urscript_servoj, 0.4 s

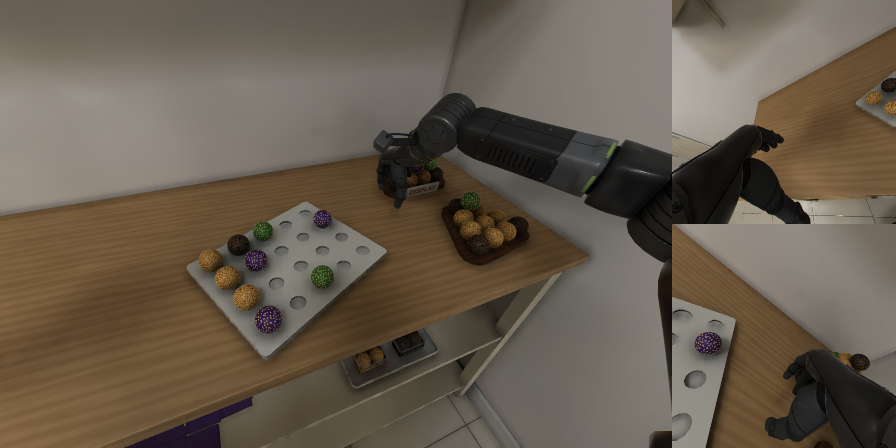R joints 112 50 -102 84 80 -59 33, 633 -287 96, 0 0 -100, 100 10 0, 40, tips 15 9 125, 14 84 125, 7 43 74, -10 40 66, -22 39 60. L joints 149 68 -92 136 100 -111 91, 318 282 242, 0 0 -100, -88 -48 0, 96, tips 15 12 123, 21 -106 124, 4 -106 125, -13 -107 122, -28 -104 102. Torso joints 213. Base. Head -15 33. Camera 140 -23 449, 74 -21 -64, -25 -97 3
servoj([1.9564, 0.8645, -1.7731, 1.4591, 1.4030, -1.0273, 0.5723]) # right
rq_move(150) # right
set_thumb([0.015, 0.009, 0.125]) # right
set_index([0.014, 0.084, 0.125]) # right
set_middle([0.007, 0.043, 0.074]) # right
set_ring([-0.010, 0.040, 0.066]) # right
set_little([-0.022, 0.039, 0.060]) # right
servoj([2.6035, 1.1841, -1.6023, 2.3769, 1.7422, -1.9394, 1.5913]) # left
rq_move(0) # left
set_thumb([0.015, 0.012, 0.123]) # left
set_index([0.021, -0.106, 0.124]) # left
set_middle([0.004, -0.106, 0.125]) # left
set_ring([-0.013, -0.107, 0.122]) # left
set_little([-0.028, -0.104, 0.102]) # left
set_torso([0.213])
set_base([0.000, 0.000, 0.0000])
set_head([-0.2553, 0.5702])

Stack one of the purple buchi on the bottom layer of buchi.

servoj([1.9044, 0.6733, -1.7483, 1.3953, 1.4328, -0.9816, 0.5284]) # right
rq_move(148) # right
set_index([0.015, 0.084, 0.125]) # right
set_middle([0.007, 0.043, 0.073]) # right
set_ring([-0.010, 0.040, 0.065]) # right
set_little([-0.021, 0.039, 0.059]) # right
servoj([2.6002, 1.1854, -1.6046, 2.3788, 1.7387, -1.9365, 1.5917]) # left
set_torso([0.214])
set_base([0.000, 0.000, -0.0003])
set_head([-0.2566, 0.5699])
